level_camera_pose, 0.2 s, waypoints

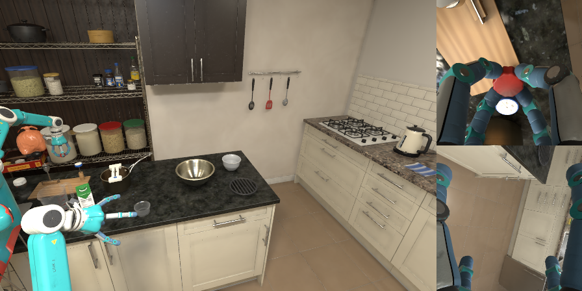R -321 543 549, 46 61 64, 87 -45 -19, 126, tips 0 -73 123, 72 0 123, 0 72 123, -72 0 123. L -974 696 1251, -3 100 -3, -62 0 78, 22, tips 0 17 123, 18 0 123, 0 -19 123, -18 0 122. Base. Camera 886, 1 44 90, 100 -1 0
R420636387546561564587455481126t500500500i500500500m500500500r500500500 L257674563497600497438500578022t500500500i500500500m500500500r500500500 B500500500

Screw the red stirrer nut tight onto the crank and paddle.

L255666564498600496410500545008t500484492i478500488m500523488r521500489
